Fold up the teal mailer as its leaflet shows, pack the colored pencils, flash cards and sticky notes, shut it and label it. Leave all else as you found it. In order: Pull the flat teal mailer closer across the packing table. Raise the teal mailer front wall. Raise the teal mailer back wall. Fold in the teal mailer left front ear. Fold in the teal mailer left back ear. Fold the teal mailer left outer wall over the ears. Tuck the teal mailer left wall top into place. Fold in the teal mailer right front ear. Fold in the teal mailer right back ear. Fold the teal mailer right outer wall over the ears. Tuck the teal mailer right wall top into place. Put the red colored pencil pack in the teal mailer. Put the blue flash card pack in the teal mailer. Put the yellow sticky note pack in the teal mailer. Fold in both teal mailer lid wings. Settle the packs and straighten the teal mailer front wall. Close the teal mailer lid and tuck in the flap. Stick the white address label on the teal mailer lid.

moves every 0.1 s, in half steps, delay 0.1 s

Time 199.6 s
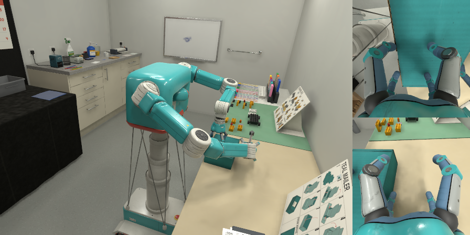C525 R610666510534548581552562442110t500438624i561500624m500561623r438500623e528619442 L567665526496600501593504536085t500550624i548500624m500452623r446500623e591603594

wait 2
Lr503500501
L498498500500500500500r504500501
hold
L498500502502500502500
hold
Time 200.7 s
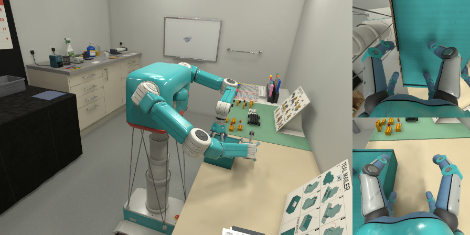C525 R610666506535548581552562441110t500438624i561500624m500561623r438500623e526619439 L567663526494600502593505536089t500551624i552500624m500448623r450500623e592601594

R472474436 L522452528r498500500
R454464423500502500500 L550460549
R436456412e430468425 L576468566
R427452408e421462427 L583476571r499500500
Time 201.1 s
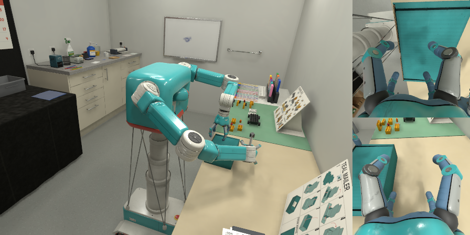C525 R603660491537547580551562440110t500438624i561500624m500561623r438500623e514614426 L576654534494600503593505536089t500551624i552500624m500448623r449500623e595596606

R426452410e420464437 L578482564
R436460424e431470454 L552488541
R451470443e447476468 L523494518
R473482469 L507496505
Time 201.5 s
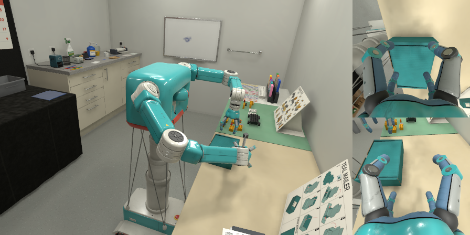C525 R588651473537547580551562440110t500438624i561500624m500561623r438500623e499606415 L590651545494600502593505536089t500551624i552500624m500448623r448500623e596593617

R489492492
hold
hold
R500498500
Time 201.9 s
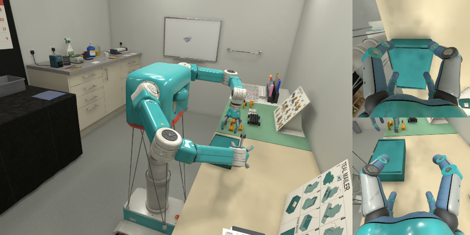C525 R586649470536547580551562440110t500438624i561500624m500561623r438500623e497606414 L591651546494600503593505536089t500551624i552500624m500448623r448500623e596593617

hold
B496500502
B486500508
B477500514
B477500515
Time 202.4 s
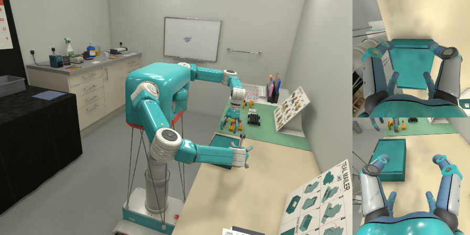C525 R583650473535547581551563441110t500438624i561500624m500561623r438500623e494606416 L587651548494600503593505537089t500551624i552500624m500448623r448500623e590593620

B487501511
hold
hold
hold
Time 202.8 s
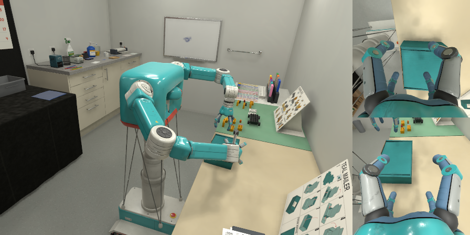C525 R581650477533547581553562442110t500438624i561500624m500561623r438500623e494606418 L583651552494600502592505539089t500551624i552500624m500448623r448500623e586593624

hold
hold
hold
R497502473493520507500t500503499i498500499m500496500r505500500 L507500495t500497500i498500500m500503500r503500500 B500500500
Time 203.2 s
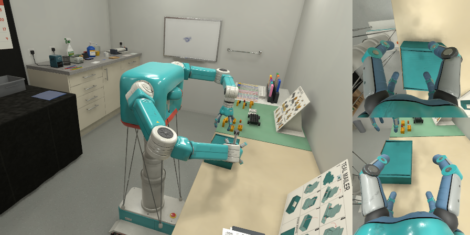C525 R580649477533547582553562442110t500438624i561500624m500561623r438500623e494606418 L582651552494600502592505539089t500551624i552500624m500448623r448500623e585593624

R487502445485540514500t500511499i490500499m500488500r513500500 L509498493498500498500t500489500i489500500m500511500r511500500
R479504423481552515500i489500499m500488500r513500500 L512496490499502496500m500511500r512500500
R480510415480558513500t500509500i488500500m500488500r513500500 L518498489t500491500i489500500m500512500r512500500
R483506424483552507500t500505500i487500500m500488500r513500500 L518500491t500491500i488500500m500512500r512500500
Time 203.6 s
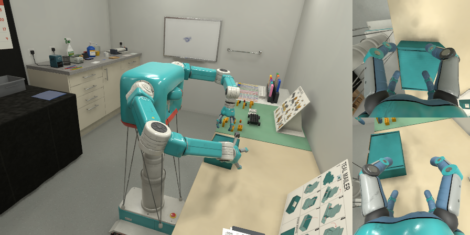C525 R578651463551559562526558423090t500448623i552500623m500551623r449500623e484593412 L585651550495600502592504538071t500542624i543500624m500457623r458500623e585593622

R483500436487542504500t500504500i487500500m500488500r513500500 L514500492498500498500t500488500i488500500m500512500r512500500
R482498440489536502500t500505500i488500500m500488500r512500500 L511500494t500487500i487500500m500513500r512500500
R484498442490534500500t500507500i488500500m500488500r512500500 L509498493500502498500t500496499i495500499m500504499r504500499
R485498455494526499500t500509500i488500500m500488500r512500500 L507498495500502498500t500488496i482500494m500518494r517500494
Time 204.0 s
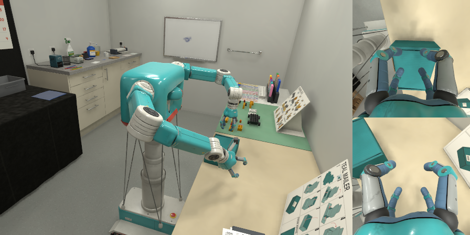C525 R574652448566566537498551414071t500454623i539500623m500538623r463500623e479579411 L588651549496600501592503538045t500529624i530500624m500470624r470500623e585594620

R485498471498518500500t500512500i488500500m500488500r511500500e488478500 L505498497t500496500i495500500m500504500r504500500
R484500473496516499500t500512500i488500500m500489500r510500500 L505498497t500488496i485500495m500515495r515500495
R487500467494518497500t500512500i495500500m500495500r504500500 L505498497t500503501i504500502m500496502r496500502
R490498466494518497500t500512500i495500500m500495500r504500500 L505498497t500503501i504500502r496500502
